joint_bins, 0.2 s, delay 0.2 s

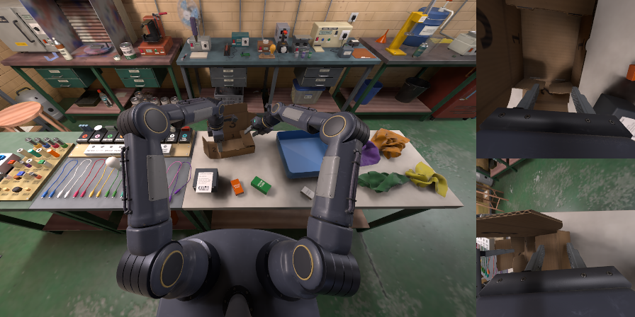R joints 6 61 14 62 2 45 -11, 667 -66 67, 22 55 -80, 19 -83 -52, 44. L joints -7 57 10 66 -29 67 -50, 585 98 66, -4 -1 -100, -97 -22 4, 65. Torso joints 372. Base. Head 0 54. Camera 44 0 690, 59 0 -81, 0 -100 0

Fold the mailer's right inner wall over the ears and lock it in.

99 123 94 153 108 87 152 83 128 128 128 128 128 128 128 151 128 128 128 128 128 128
